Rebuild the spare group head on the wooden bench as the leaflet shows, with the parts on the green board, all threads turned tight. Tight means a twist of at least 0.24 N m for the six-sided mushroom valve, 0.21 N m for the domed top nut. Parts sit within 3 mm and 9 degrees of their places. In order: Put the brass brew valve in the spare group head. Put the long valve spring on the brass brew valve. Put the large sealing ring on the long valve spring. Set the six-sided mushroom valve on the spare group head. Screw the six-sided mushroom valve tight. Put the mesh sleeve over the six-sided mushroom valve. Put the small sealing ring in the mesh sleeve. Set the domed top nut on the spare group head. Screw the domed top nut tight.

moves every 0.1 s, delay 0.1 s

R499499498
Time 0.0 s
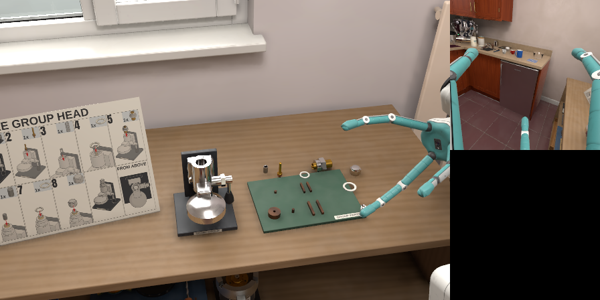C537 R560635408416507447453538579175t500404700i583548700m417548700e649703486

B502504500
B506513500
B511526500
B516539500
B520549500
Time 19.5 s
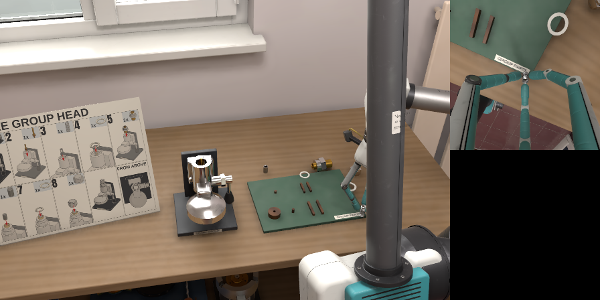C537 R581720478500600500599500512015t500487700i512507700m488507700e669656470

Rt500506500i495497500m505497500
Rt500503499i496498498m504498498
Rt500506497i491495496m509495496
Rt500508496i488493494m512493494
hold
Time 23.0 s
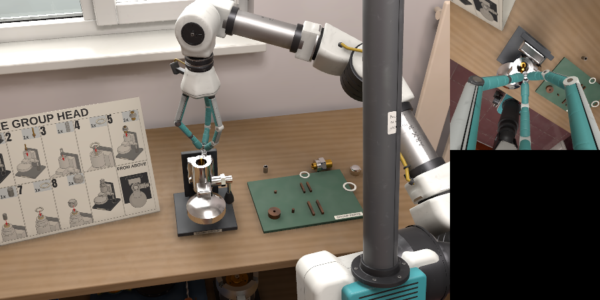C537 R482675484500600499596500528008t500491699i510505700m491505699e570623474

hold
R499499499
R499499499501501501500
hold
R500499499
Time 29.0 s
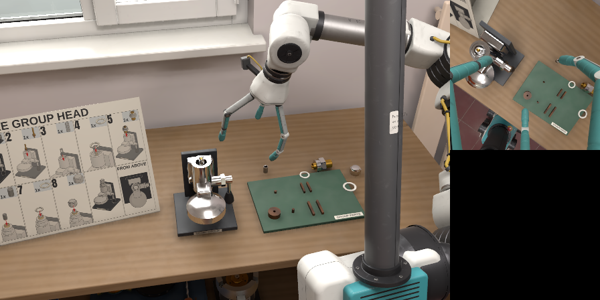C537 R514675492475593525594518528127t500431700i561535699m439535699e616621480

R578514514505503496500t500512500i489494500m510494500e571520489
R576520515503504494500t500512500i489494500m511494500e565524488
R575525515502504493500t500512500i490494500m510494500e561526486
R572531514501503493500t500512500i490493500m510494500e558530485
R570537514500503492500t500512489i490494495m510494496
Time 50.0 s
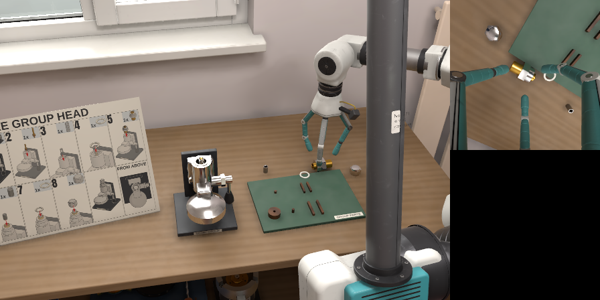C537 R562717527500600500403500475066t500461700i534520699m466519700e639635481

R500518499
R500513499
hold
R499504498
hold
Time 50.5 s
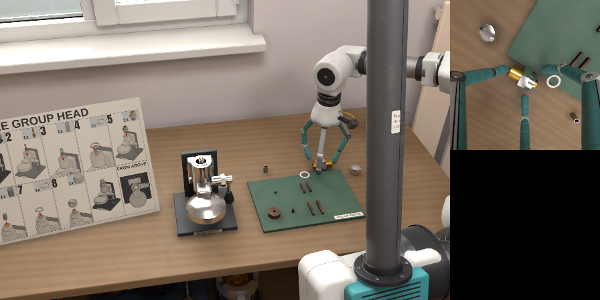C537 R562724527500600500403500475066t500461700i534520699m466519700e639638483

hold
hold
Ri489494500m511494500
Ri491495502m509495502
Ri491495502m509495502
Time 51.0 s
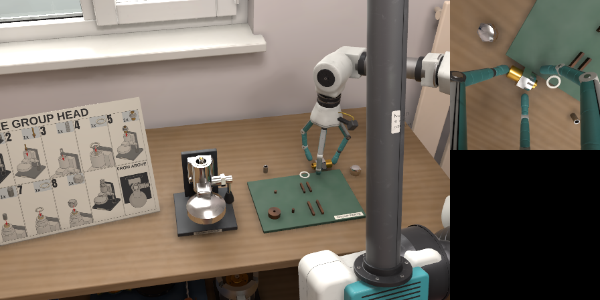C537 R562724526500600500403500475057t500461700i528516700m472516700e639638483

Ri490494501m510494501
Ri488493500m512493500
R500498499i488493499m513493499
Ri486493498m514493498
Ri485494497m514495497
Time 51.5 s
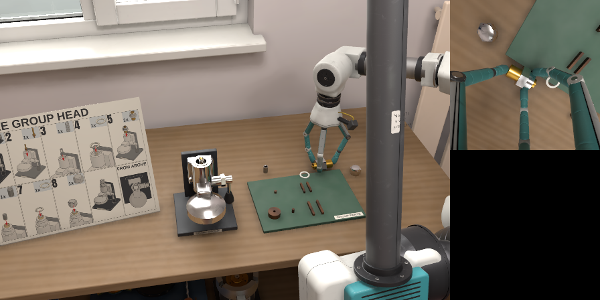C537 R562724526500600500403500475044t500460700i520509703m478510703e639638483

Ri486496497m514497497
Ri486497497
hold
hold
R499497501500492500500
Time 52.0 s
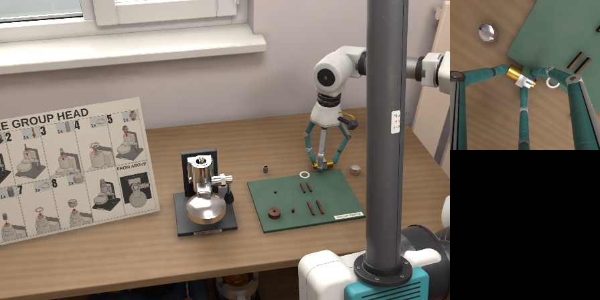C537 R562724526500600500403500475044t500460700i520509703m479509703e639638483

R498496504500482500500e497501502
R496496507500469500500
R495496510501459500500
R494497511501452500500
R494498511501449500500
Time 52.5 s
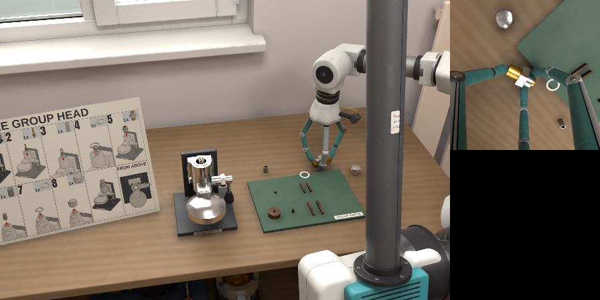C537 R561723529500600500417500445043t500460700i520509703m479509703e638639484

R494499510500451500500
R494499509500455500500
R496500507500464500500
R497501505501474500500
R497501502501484500500
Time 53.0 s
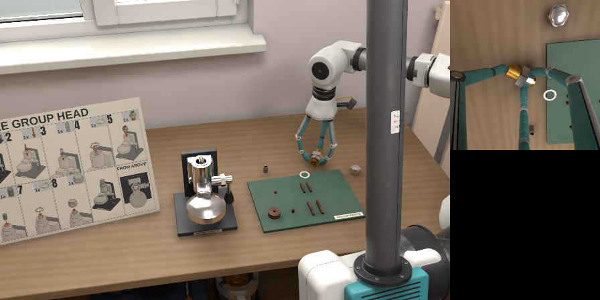C537 R559723533500600499463499407043t500460700i520509703m480509703e636643486

hold
hold
hold
hold
Ri489497497m509499498
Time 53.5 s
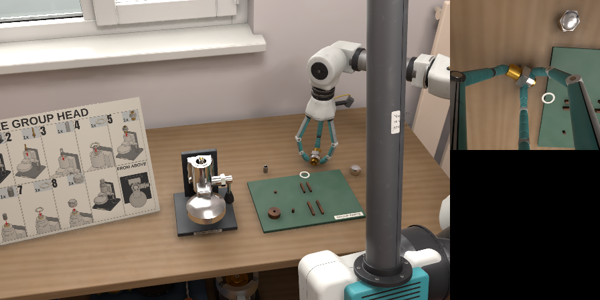C537 R559724534500600500473500404043t500460700i521509703m480509703e635643487

Ri496499499m503500499
Rt500499500i501500500m499500500
Rt500498500i500501500m499501500
Rt500497500i500501500m498501500
Rt500497500i500501500m497502500
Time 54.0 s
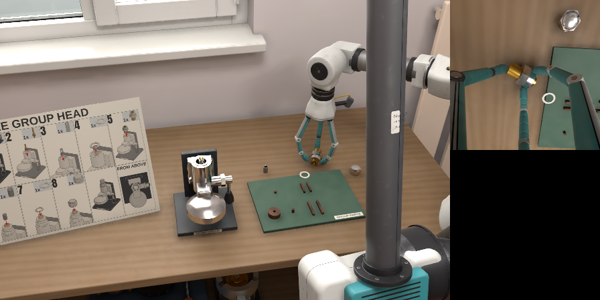C537 R559724534500600500473500404047t500459700i524510704m479509703e635644487

Rt500495500i503503498m495503499
Rt500494500i506506497m494505498
Rt500497500i507508497m493507498
Rt500501500i505505498m495505498
Rt500503500i501502499
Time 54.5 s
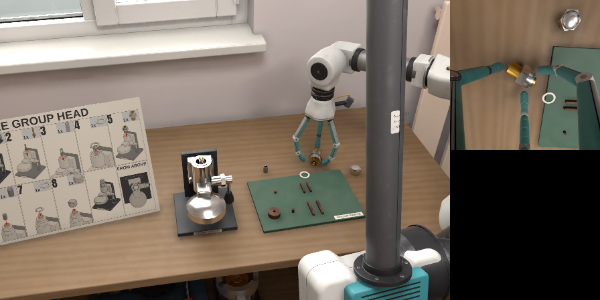C537 R559724534500600500473500404064t500452700i530517701m471516701e635643487

R500499499t500504500m500501499
Rt500504500
Rt500504500i499499500
Rt500504500
Rt500504500
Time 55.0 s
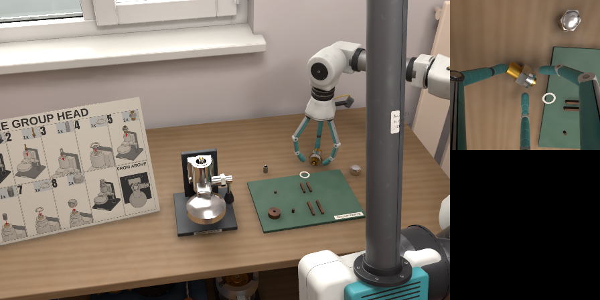C537 R559724534500600500473500404062t500458700i530517700m470517700e635643487

hold
Rt500503499
hold
hold
hold
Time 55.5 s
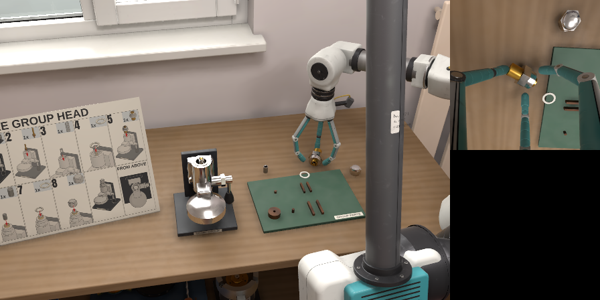C537 R559724534500600500473500404059t500462699i530517700m470517700e635644487

hold
hold
hold
hold
Rt500500501
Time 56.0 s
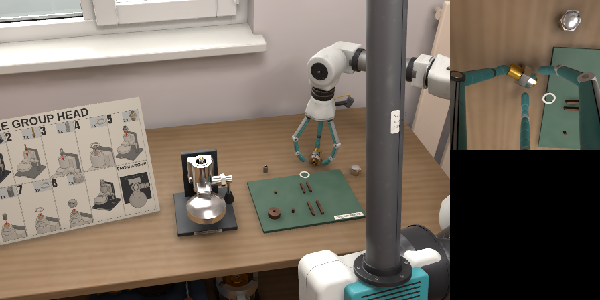C537 R559724534500600500473500404059t500462699i530517700m470517700e635644487

hold
hold
hold
hold
Rt500501499
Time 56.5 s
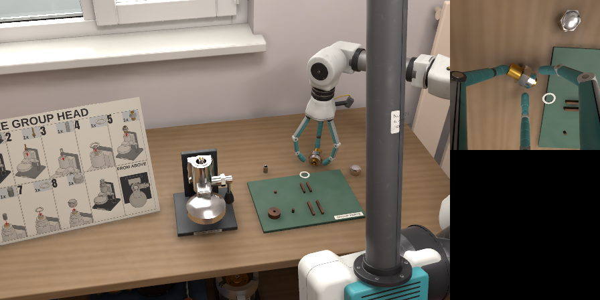C537 R559724534500600500473500404059t500461700i530517700m470517700e635644487

R499498497505500498500e500495498
R499498495511500497500
R498498493520500495500
R497498491526500493500t500499500
R497499490531500492500
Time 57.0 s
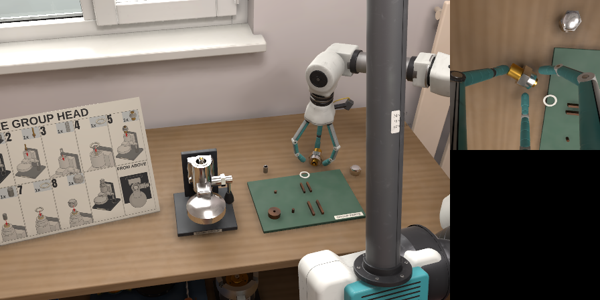C537 R559724534503599513473513405059t500461699i530517700m470518700e636640485

R496500489533500491500e486469490
R497503489534500491500t500501500
R497504491533500491500t500502500
R497505492531499492500t500503500
R497505493528500493500t500504500
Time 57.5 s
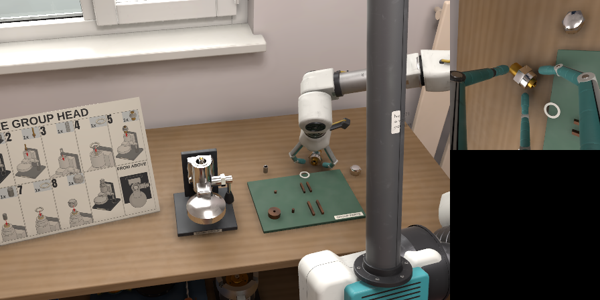C537 R559724533516583554478556420059t500462699i530517700m470518700e630629482

R498504494522500494500
R498503495516500496500t500502500
R499501497510500497500
hold
hold
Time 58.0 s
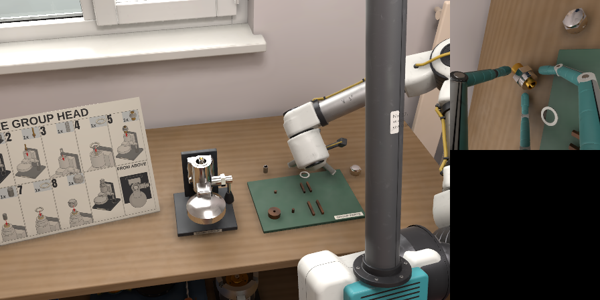C537 R559725533520565573482576437056t500465699i530517700m470518700e617625482

hold
hold
Rt500502500i497498500m502498500
Rt500505500i495497500m504497500
Ri495497500m504497500
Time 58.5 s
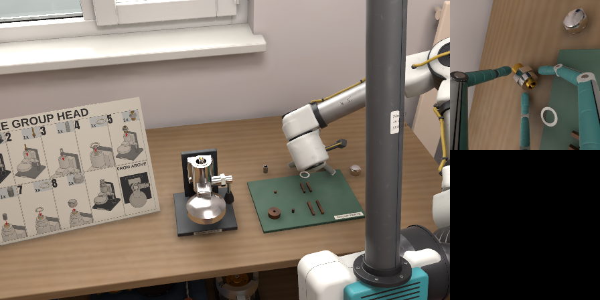C537 R559725533521564574483577438053t500467699i528516700m471517700e616625483

Rt500505500i495497500m505498500
Rt500505500i495497500m505498500
Rt500505500i495497500m504498500
Rt500505500i499500499m504497500
Rt500505500m504497500
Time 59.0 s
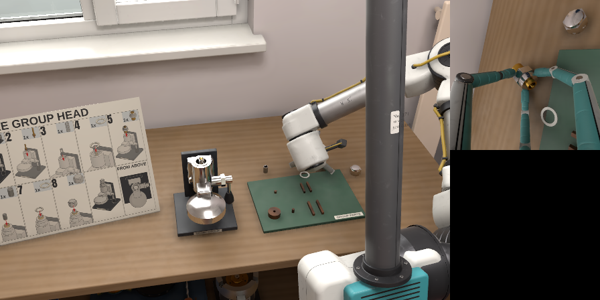C537 R559725533521564574483577438038t500475699i522512700m478513700e616625483

Rt500499500m504497500
Rt500506498i489493497m508496497
Rt500519494i474484491m523488491
Rt500524492i469482488m529485488
Ri469484487m529487488
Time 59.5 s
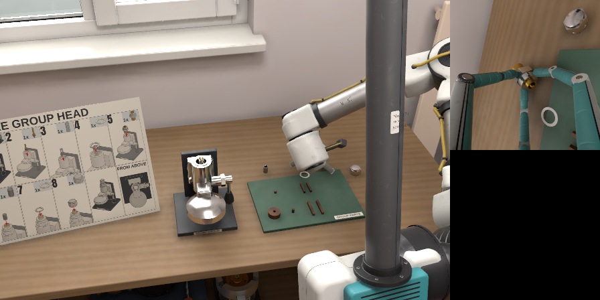C537 R559725533521564574483577438031t500479698i521511699m481509699e616625483

Rt500523492i465482485m533487486
Rt500525491i461479482m538485483
Rt500528489i458477479m541483480
Rt500527490
Rm542484480
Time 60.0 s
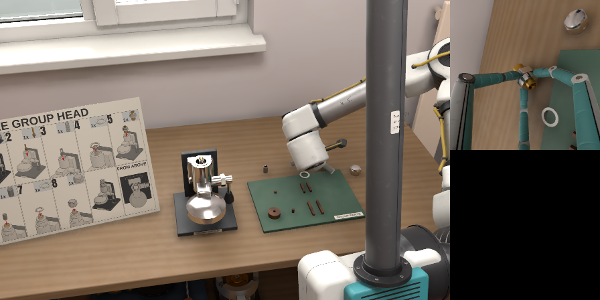C537 R559724533521564574483577438029t500482697i521511699m481508699e615625483

Ri457477479
R499498498
R499490498t500525491m542486480e508502500
R499480498e515504500
R499469498499498498500i458478480m543485480
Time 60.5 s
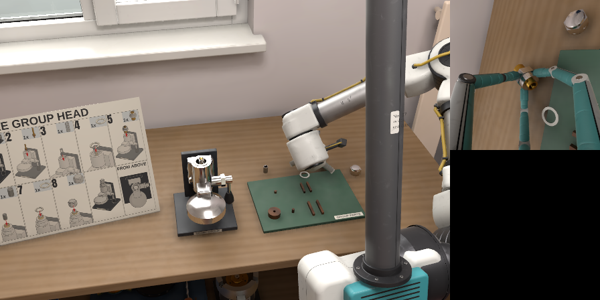C537 R559723533521564574483577438027t500485696i521510699m482509699e616625483

R498461497498495496500t500519493i456481480m543482479
R495452495495486488500t500518494i454484480m541480480
R491445493490477481500i452486479m539478479e524484484
R488442491487469475500e527489486
R485443489484463473500i451487479m540478479e526492487
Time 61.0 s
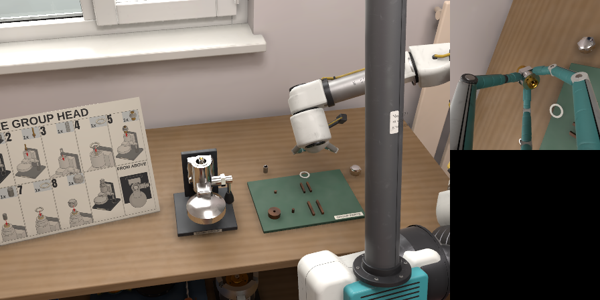C537 R557707532518567572503573431026t500487696i523509699m484513698e623621478

R483448488484460472500e521492488
R480453486485457472500t500517494i452486478e515492489
R478458485487456473500m541483480e509492491
R476462484488455473500t501516495i454481478m543485480e504494494
R475466483490454474500t500515495i455477477m546488479e501497497
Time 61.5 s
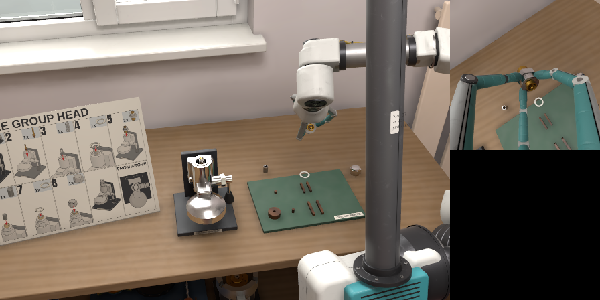C537 R549690527507577563564545437026t500487696i517516699m479507699e631617473

R474470483491453475500i457474477m548491479e499500500
R474474482492453477500t500511497i459472478m549495479e499501501
R474476482493452478500t500510497i460473479m550496479e498503503
R473478481494451480500i460474479e498505505
R472480481495450481500m549495478e497507507
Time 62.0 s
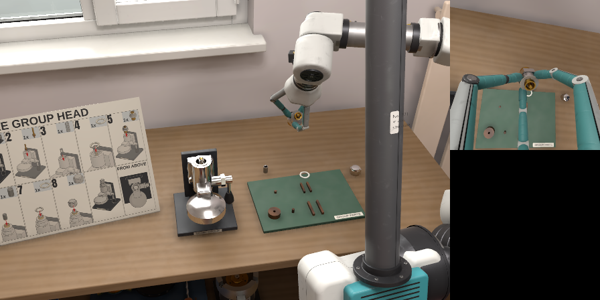C537 R538679520496584554598512488025t500488696i520513699m481508699e630615472

R471482481497450483500t500510497i454481479m549490477e496508508
R471484480499449484500i449489478m545483477e494509509
R471486480500449484500i446500476m534468479e493510510
R471487480502449485500t500524490i472501489m510457490e491510510
R470489479504449485500t500526490i471500490m496465500e488508509
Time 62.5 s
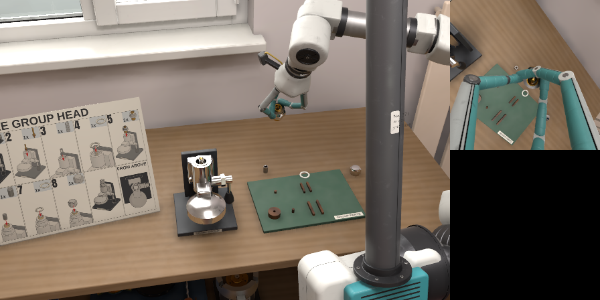C537 R526674512483589543584490553027t500491695i505485690m528522682e627617475

R469491478506449486500
R468492478508449486500t500527489i468500488m496465497
R468493477509449486500t500528488i467499487m497464496
R466494477510450486500t500529488i466499487
R465496476511450487500t500529487i465499486m497464495e475505507
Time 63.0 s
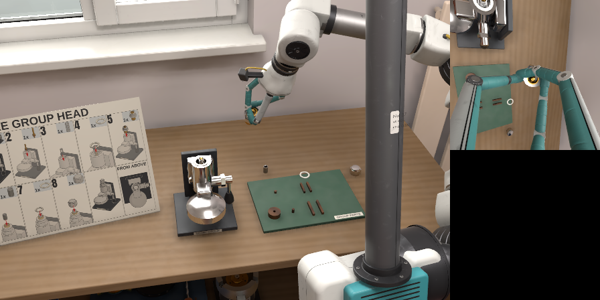C537 R513671504474590535528472592028t500492697i506485692m531521684e621620478

R462497474512450487500t500530487m497463495
R460498472513450488500t500531486i464498485
R459500471513450489500
R457502470513451490500m497463494
R458503471512455491500t500532485i463498484
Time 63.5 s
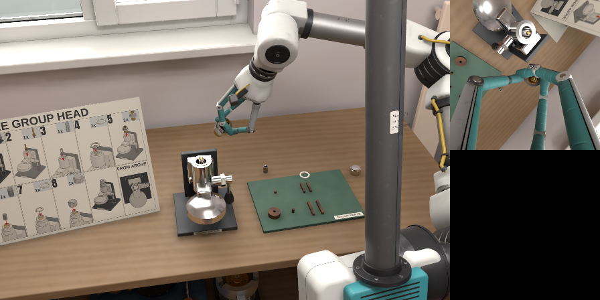C537 R498671494468590529459459582029t500492698i506485693m532520685e609621481

R461504473511460492500m497463494e468507503
R467504477509469494500
R475503482507478496500
R484501488504487498500
hold
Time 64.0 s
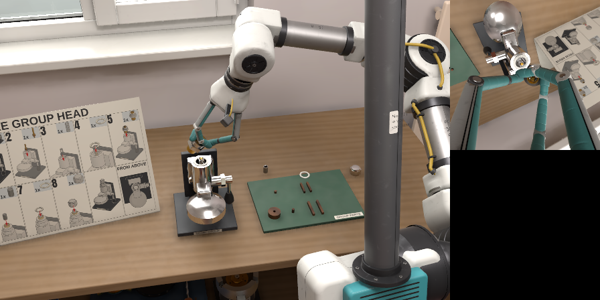C537 R484673485464590525424457548029t500492698i506484693m532520685e596623482

hold
hold
hold
R500498499500500499500
R500497499499500497500
